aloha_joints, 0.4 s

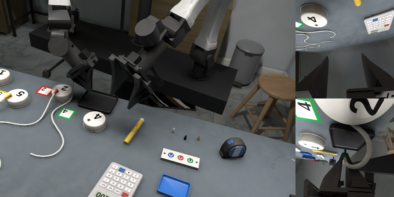R joints 33 19 120 17 49 -61, 336 -24 63, -10 71 -69, -98 -19 -5, 8. L joints 24 -6 138 -7 91 1, 421 146 150, 77 -31 -56, 38 93 0, 75. Camera 986 409 669, -74 -24 -63, -40 91 12
[0.413, -0.104, 2.404, -0.130, 1.596, 0.011, 1.00, 0.573, 0.338, 2.103, 0.293, 0.856, -1.058, 0.10]

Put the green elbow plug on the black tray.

[0.413, -0.104, 2.404, -0.129, 1.593, 0.010, 1.00, 0.573, 0.350, 2.115, 0.256, 0.866, -1.056, 0.00]
